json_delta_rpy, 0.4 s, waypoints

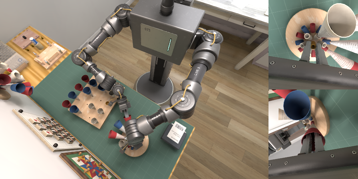R 584 32 94, 59 62 -52, -40 -34 -85, 10. L 677 125 82, 10 -5 -99, -48 -88 -1, 15. Base. Camera 665 189 925, -32 -25 -91, -49 87 -7

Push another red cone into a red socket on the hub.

{"right": {"position": {"x": -2.6, "y": -3.8, "z": -0.5}, "rotation": {"roll": -0.1, "pitch": 0.0, "yaw": 0.0}, "grip": 0.00}, "left": {"position": {"x": -2.9, "y": -4.4, "z": -3.2}, "rotation": {"roll": -0.2, "pitch": 0.6, "yaw": -0.4}, "grip": 0.09}, "base": {"forward": -0.3, "left": 0.0, "turn_left": -0.1}}
